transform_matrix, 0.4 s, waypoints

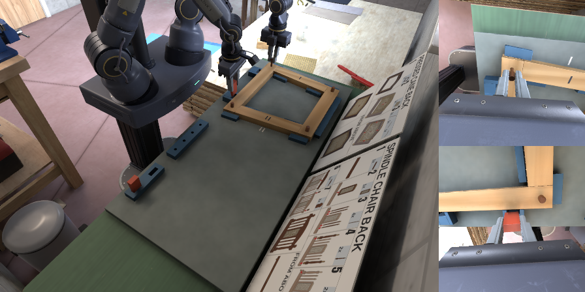R 319 95 96, 0 13 -99, 0 -99 -13, 29. L 351 357 82, 0 0 -100, 100 0 0, 12. Base. Camera 752 -663 719, -37 56 -74, 84 54 0
right matrix: 1.000 0.000 -0.001 0.319 0.000 -0.992 0.128 0.095 0.000 -0.128 -0.992 0.096; gripper: 0.029
left matrix: 0.000 1.000 -0.003 0.351 1.000 0.000 -0.002 0.357 -0.002 -0.003 -1.000 0.082; gripper: 0.012
base: 0.000 0.000 0.000

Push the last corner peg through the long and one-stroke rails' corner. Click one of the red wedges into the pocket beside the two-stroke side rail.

right matrix: 1.000 0.000 0.000 0.319 0.000 -0.992 0.127 0.095 0.000 -0.127 -0.992 0.096; gripper: 0.000
left matrix: 0.001 1.000 -0.002 0.351 1.000 -0.001 0.003 0.357 0.003 -0.002 -1.000 0.070; gripper: 0.000
